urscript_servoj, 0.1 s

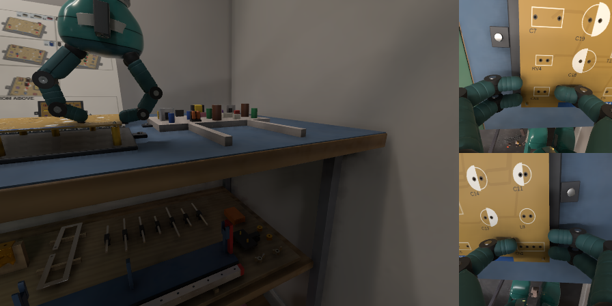R joints 154 30 -113 85 -49 61 -36, 489 90 32, -2 10 -99, 27 -96 -10, 36, tips 0 -31 130, 12 22 128, -12 22 128. L joints 131 100 -91 127 -75 80 -20, 427 285 31, 3 -6 -100, 28 -96 6, 36, tips 0 31 129, 12 -22 128, -12 -23 129. Torso joints 297. Base. Head -11 15. Camera 178 -18 67, 95 -19 -26, -19 -98 0
servoj([2.6932, 0.5267, -1.9656, 1.4917, -0.8479, 1.0700, -0.6369]) # right
rq_move(183) # right
set_thumb([0.000, -0.031, 0.130]) # right
set_index([0.012, 0.022, 0.128]) # right
set_middle([-0.012, 0.022, 0.128]) # right
servoj([2.2930, 1.7450, -1.5936, 2.2248, -1.3116, 1.4002, -0.3436]) # left
rq_move(181) # left
set_thumb([0.000, 0.031, 0.129]) # left
set_index([0.012, -0.022, 0.128]) # left
set_middle([-0.012, -0.023, 0.129]) # left
set_torso([0.297])
set_base([0.000, 0.000, 0.0000])
set_head([-0.1962, 0.2640])

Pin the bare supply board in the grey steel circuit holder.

servoj([2.7010, 0.5560, -1.9601, 1.5048, -0.8462, 1.0795, -0.6460]) # right
rq_move(200) # right
set_index([0.012, 0.015, 0.125]) # right
set_middle([-0.012, 0.013, 0.124]) # right
servoj([2.3005, 1.7757, -1.5780, 2.2245, -1.2920, 1.4225, -0.3718]) # left
rq_move(199) # left
set_thumb([0.000, 0.031, 0.130]) # left
set_index([0.012, -0.016, 0.125]) # left
set_middle([-0.012, -0.013, 0.123]) # left
set_base([0.000, 0.000, 0.0001])
set_head([-0.1987, 0.2646])
